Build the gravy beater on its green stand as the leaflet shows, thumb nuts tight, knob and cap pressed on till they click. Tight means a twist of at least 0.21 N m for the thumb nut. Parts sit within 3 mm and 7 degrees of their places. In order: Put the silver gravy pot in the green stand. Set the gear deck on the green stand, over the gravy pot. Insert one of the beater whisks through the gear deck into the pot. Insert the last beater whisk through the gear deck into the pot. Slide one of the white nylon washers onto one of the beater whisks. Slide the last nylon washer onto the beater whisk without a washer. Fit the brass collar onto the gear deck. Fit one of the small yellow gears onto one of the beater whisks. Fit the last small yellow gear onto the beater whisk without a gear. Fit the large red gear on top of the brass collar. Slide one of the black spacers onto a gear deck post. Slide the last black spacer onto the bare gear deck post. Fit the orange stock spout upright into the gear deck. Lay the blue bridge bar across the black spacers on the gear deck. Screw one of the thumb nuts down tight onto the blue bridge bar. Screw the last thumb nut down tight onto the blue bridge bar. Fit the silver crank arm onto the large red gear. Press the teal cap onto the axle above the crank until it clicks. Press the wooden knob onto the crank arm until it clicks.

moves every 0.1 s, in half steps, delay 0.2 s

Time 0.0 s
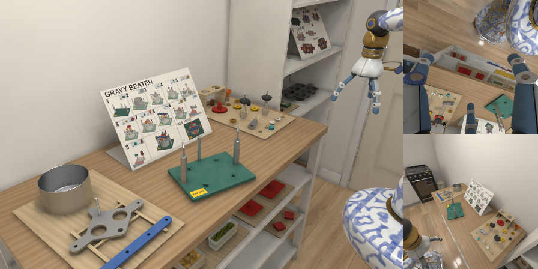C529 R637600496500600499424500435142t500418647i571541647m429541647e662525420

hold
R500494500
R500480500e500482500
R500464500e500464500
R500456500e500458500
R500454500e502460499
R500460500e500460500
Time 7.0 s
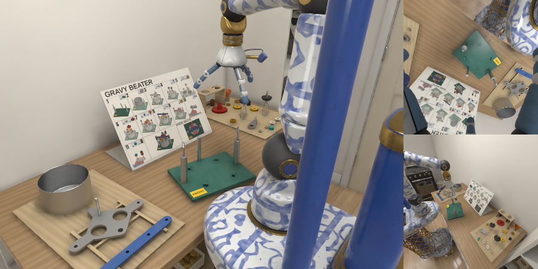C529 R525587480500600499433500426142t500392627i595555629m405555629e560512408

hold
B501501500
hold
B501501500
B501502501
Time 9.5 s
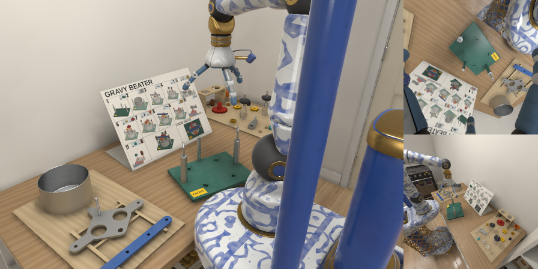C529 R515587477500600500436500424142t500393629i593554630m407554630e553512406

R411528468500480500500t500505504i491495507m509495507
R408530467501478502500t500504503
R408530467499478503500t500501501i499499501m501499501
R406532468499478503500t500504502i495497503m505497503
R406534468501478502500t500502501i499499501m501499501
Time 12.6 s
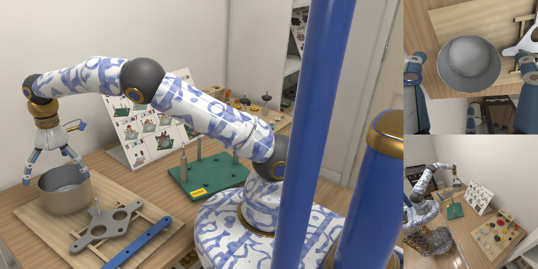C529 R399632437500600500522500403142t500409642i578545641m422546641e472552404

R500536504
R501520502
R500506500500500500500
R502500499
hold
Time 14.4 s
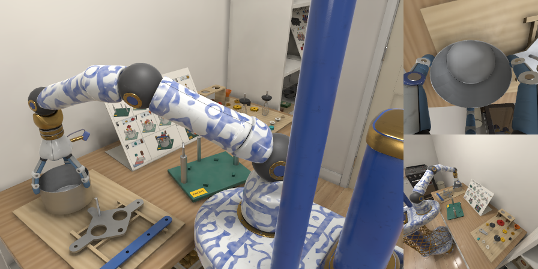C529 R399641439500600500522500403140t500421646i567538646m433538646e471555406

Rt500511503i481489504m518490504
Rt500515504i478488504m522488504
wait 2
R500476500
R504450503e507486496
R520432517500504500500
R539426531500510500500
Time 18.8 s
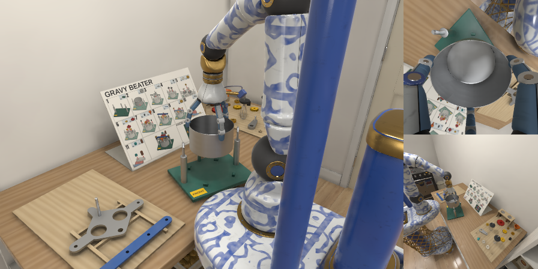C529 R510613472500600500437500423136t500423647i566538647m434538647e542511407

R500566500e424512515
R500562500e430516517
R500552500e449516520
R503538501e469512519
R501524502
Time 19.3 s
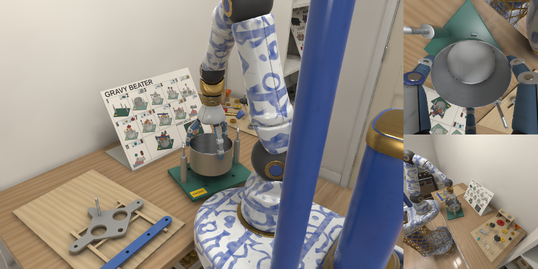C529 R510631472501600500437501422136t500423647i566538647m434537647e525514411

R500516500
R501512497
R500506500
R500504500
R500504500
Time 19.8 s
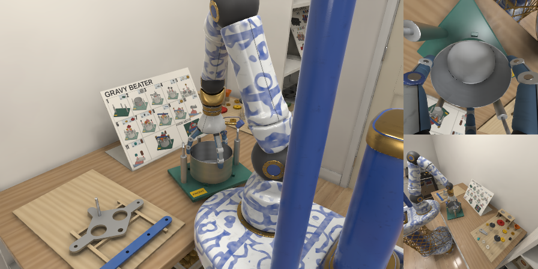C529 R511638472500600501437501423136t500423647i566538647m434538646e518516414

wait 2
R500490500
R500476500
R500466500
R500464500
R500464500
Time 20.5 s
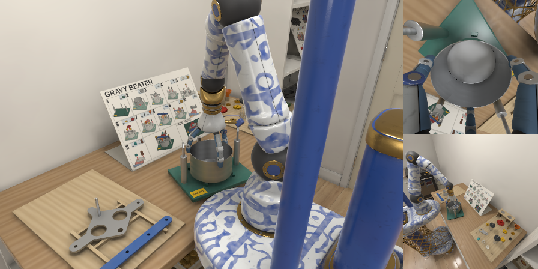C529 R511635472500600501437501423136t500423647i566538647m434538647e520516413

R502464499
R500464500
R501466502
R500466500
R500464500
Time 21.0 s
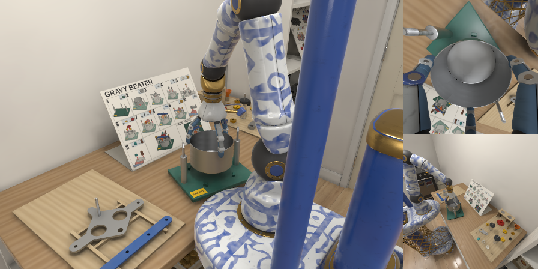C529 R511626472500600501437501423136t500423647i566538647m434538647e529513410

R500464500
R500466500
R500466500t500513503m523489504
R500466500
R502468504
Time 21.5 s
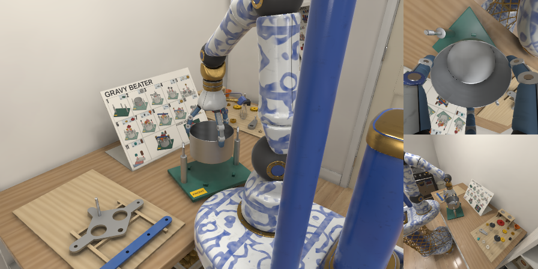C529 R511617472500600501437501423136t500423647i566538647m434538647e538511408

R503472505
R502482504
R499490503
hold
hold
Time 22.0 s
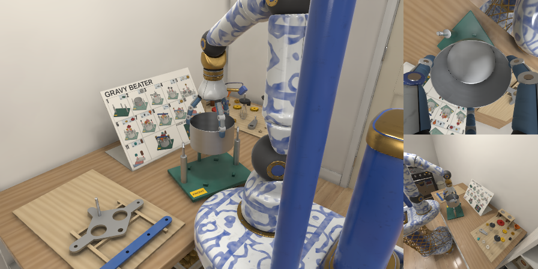C529 R511610473500600501437501423136t500423647i566538647m434538647e544511407

hold
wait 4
R501500497
R500502496
R500508496498500501500
R500516496
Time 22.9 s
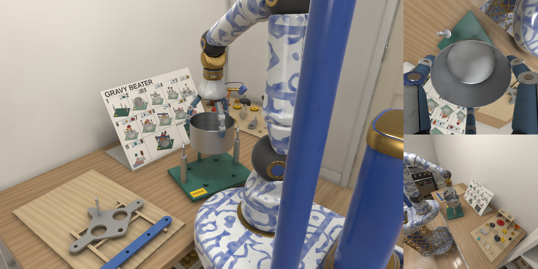C529 R511610472500600501437501423136t500423647i566538647m434538647e544511407

R499532498
R500548500
R498562501
R500568500e423514514
R500562500e431516516
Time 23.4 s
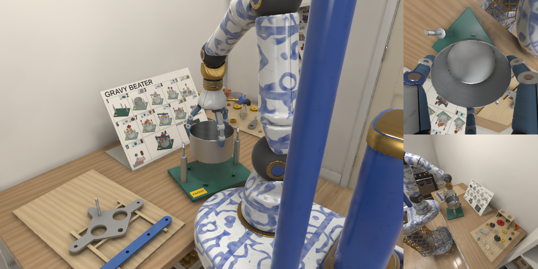C529 R511620472500600500437500422136t500423647i566538647m434538647e537512408

R500552500
R502538499
R502524499
R502516499
R500512500
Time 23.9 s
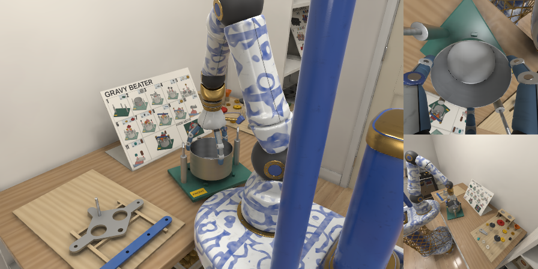C529 R511635472500600500437500423136t500423647i566538647m434538647e520516413

R500508500
R500504500
R500502500
hold
hold
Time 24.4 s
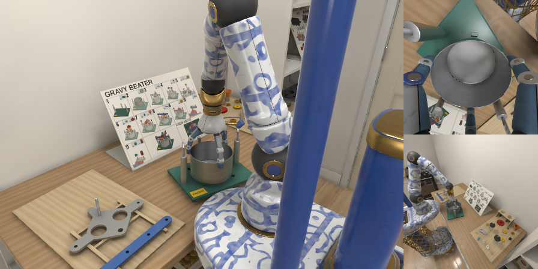C529 R511638472500600500437500423136t500423647i566538647m434538646e518517415

R501488502
R501474502
R502466499t499512503m524488504
R501464497
R500464500
R500464500
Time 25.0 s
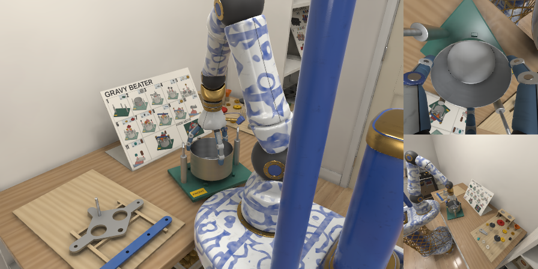C529 R511633472500600500437500423136t500423647i566538647m434538647e521515412

R500466500
R500466500
R500466500
R500466500
R500464500
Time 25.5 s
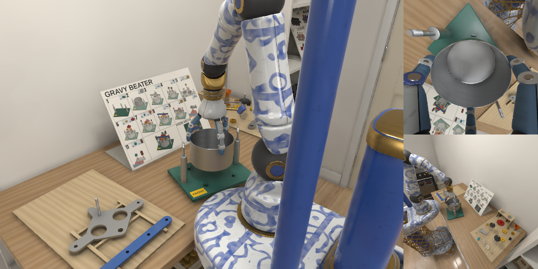C529 R511624472500600500437500423136t500423647i566538647m434538647e530513409

R500466500
R500466500
R500466500
R500468504
R501472506
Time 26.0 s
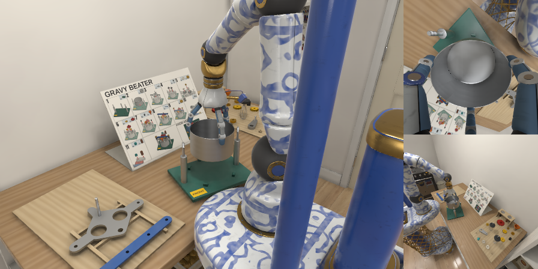C529 R511615472500600500437500423136t500423647i566538647m435538647e540511407

R500482504
hold
hold
hold
hold
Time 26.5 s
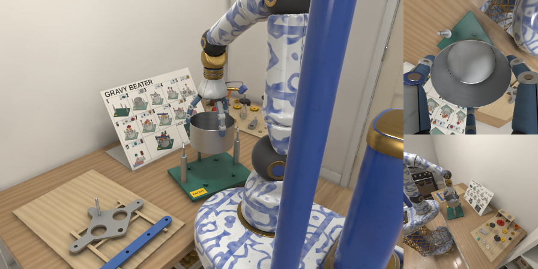C529 R511609473500600500437500422136t500423647i566538647m435538647e543511407

hold
R500496500
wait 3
R501500497
R500504496
R500508496
R500514496
R501530497
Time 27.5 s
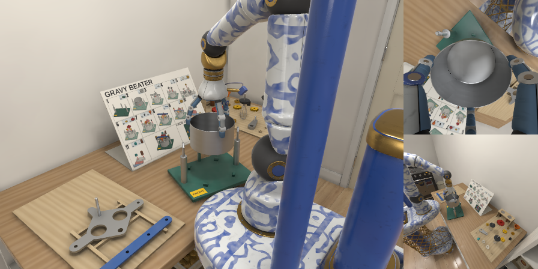C529 R511610472500600500437500422136t500423647i566538647m435538647e544511407

R500548500
R498562501
R500570500502500499500e419514514
R500562500e429516515
R500552500e446516517
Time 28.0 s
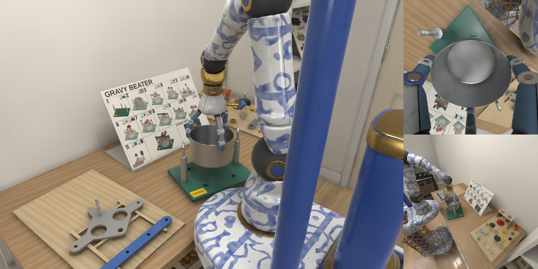C529 R511623472500600500437500423136t500423647i566538647m435538647e533512409

R503538501e465514516
R502526499e480510513
R502516499e489506508
R500510500e490506507
R500508500e494504506
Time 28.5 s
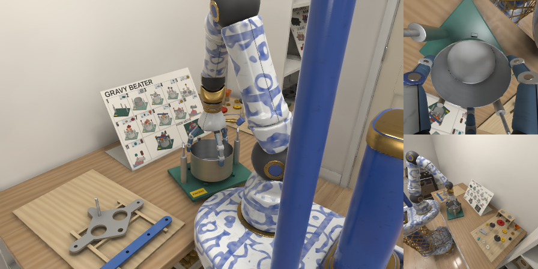C529 R511636472500600500437500423136t500423647i566538647m435538647e519516413

R500506500e496504505
Re499502503
hold
hold
R500502500t499511503i479492504m521488504
Rt499506502i486495504m515492504
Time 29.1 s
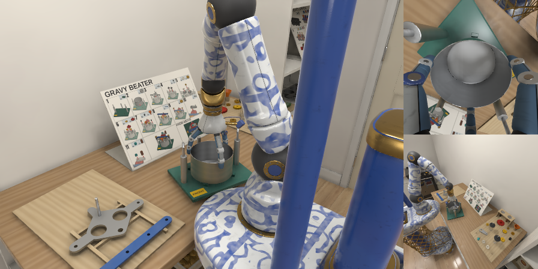C529 R511638472500600501437501423137t500423647i566538647m434538647e517517414

Rt500501501i496499503m505498503
Rt500498500i503502501m497502501
Rt500497500i504503500m495503500
Rt500497499i503502499
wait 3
R500484500
R500470500
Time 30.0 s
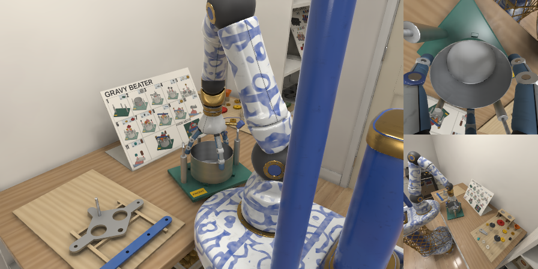C529 R511638472500600501437501423142t500418646i571541646m429541647e517517414

R500470500
R500474500
R500486500
hold
R500500500
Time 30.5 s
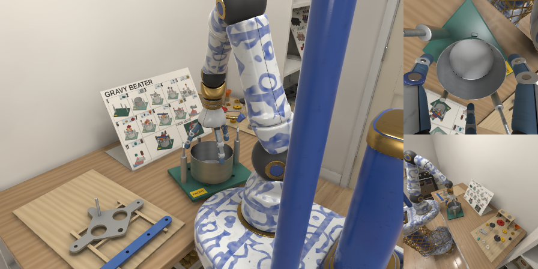C529 R511632472500600501437501423142t500418646i571541646m429541647e522515411

hold
R500496500t500504500i497498500m503498500
R500476500t500509500i492495500m508495500
R499452498t500513500i489494500m510494500
R494428497t500511500i490494500m509495499
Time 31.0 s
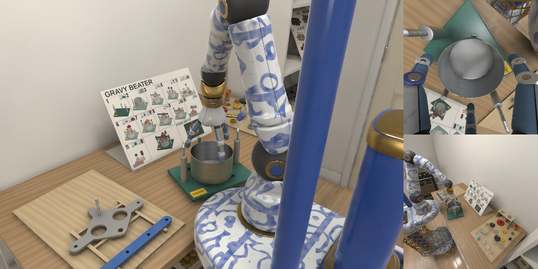C529 R511631472500600501437501423142t500419646i570541647m430541647e523515411

R482414496499502498500t500507500i490494500m509495499
R458422493497506499500t500505500i490494500m509495500
R432442486498510501500t500504500i490494500m510494500
R411476482500512500500t500505500i490494500m511494500
R405504478500514500500t500507500i490494500m510494500
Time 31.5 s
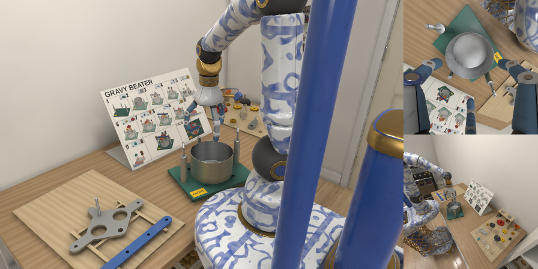C529 R506612471500600501435501424111t500435647i554531647m445532646e540511407

R401522471498514501500t500509500i490494499m510494500
R408528463498514501500t500509500i490494495m510494496e424516484
R412530454499514503500t500509500i490494491m510494492e435516480
R414532444499514503500t500508500i489494488m511494488e448516478
R421530440499514503500t500510497i490495491m510494490e454516477
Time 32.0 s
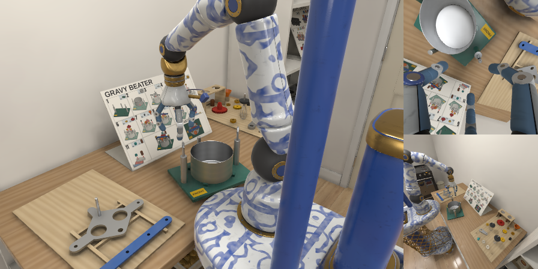C529 R481613464501600500426501433079t500446647i538522645m461522646e523514404

R423530437499514503500t500511492i491495495m510494494
R428530432499512503500t500512489i491495498m509495498
R431530430499512503500t500512489i495497499m505497499
R432530427499514503500t500510494i496498500m505497500
R431530426498514501500t500507497i498499500e459526461
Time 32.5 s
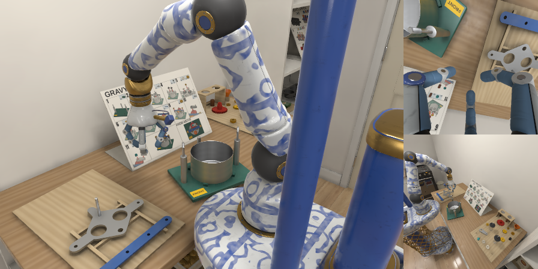C529 R459621447501600500417501444043t500463639i522513633m477513633e509519397

R434532426498514501500t500506499m502499500e458530459
R435532428499514503500t500505500e461530462
R439532433499512503500t500505500
R444532437498510501500
R460528455500508500500
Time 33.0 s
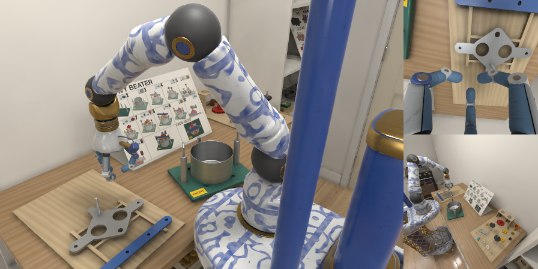C529 R440630427501600500411501455029t500476633i519511633m482510633e498526387

R479522477501504502500
R493512490499502503500
R495506496
R499502498
hold
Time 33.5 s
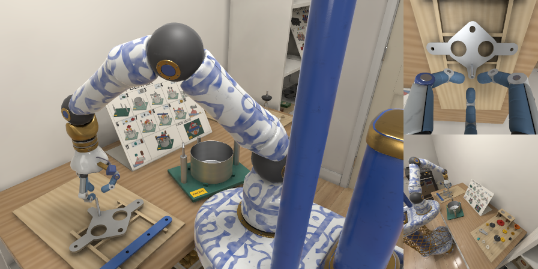C529 R431637417500600501408501461026t500479633i519511633m482511633e491532382

hold
hold
R498516501
R498532501
R499536503500502500500
R500534500
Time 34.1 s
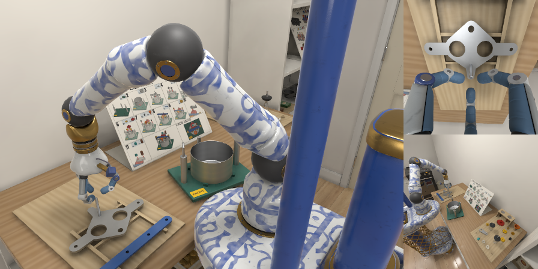C529 R430638417500600500408500461026t500479633i519511633m482511633e491533382

R500534500
R500534500e485516497
R502532499e485516497
R502524499e488510499
R501514502e494506501
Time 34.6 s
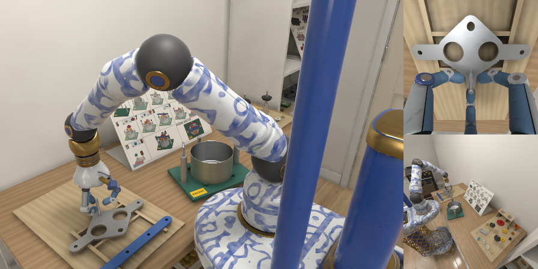C529 R430648417500600500408500462026t500479633i519511633m482511633e486537382

Re498502501
hold
hold
Rt500502500i498498500m503498500
Rt500504500i496497500m505497500
Rt500504500i496497500
